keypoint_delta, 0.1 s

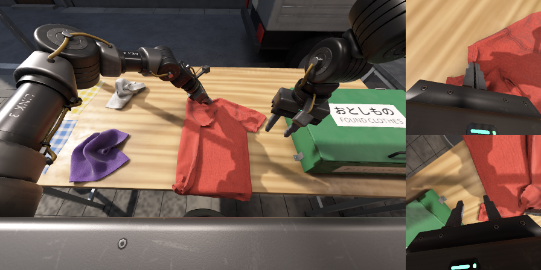R 220 356 260, -9 100 1, -95 -9 30, 45. L 31 501 536, 55 81 20, 34 0 -94, 2. Base. Head 0 56. Camera 1318, 0 83 56, 100 0 0

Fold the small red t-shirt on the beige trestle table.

R500500501 L502500504496501506500500498 B500500500
